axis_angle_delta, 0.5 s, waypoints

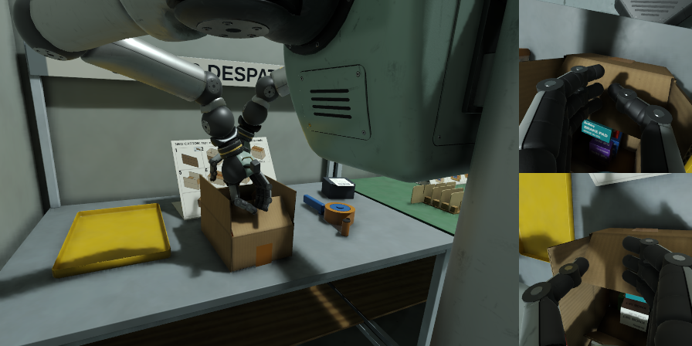R 635 31 998, 18 38 -91, 6 -92 -38, 40, tips 0 -29 145, 23 28 147, 0 28 147, -23 28 147. L 417 21 982, -17 -38 -91, -5 93 -38, 4, tips 0 12 145, 23 -11 147, 0 -10 146, -23 -10 147. Base. Camera -180 344 1247, 85 -47 -25, -47 -88 3

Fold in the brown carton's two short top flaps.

right position: -2.2 0.1 -2.9; rotation: -0.23 -0.97 0.02 1.5; gripper: 4.0; thumb: 0.0 0.0 0.0; index: 0.0 0.0 0.0; middle: 0.0 0.0 0.0; ring: 0.0 -0.1 0.0
left position: 2.2 0.0 -2.7; rotation: 0.12 0.99 -0.08 1.6; gripper: 0.5; thumb: 0.0 0.0 0.0; index: 0.0 -0.1 0.0; middle: 0.0 0.0 0.0; ring: 0.0 0.0 0.0
base: 0.0 0.0 0.0
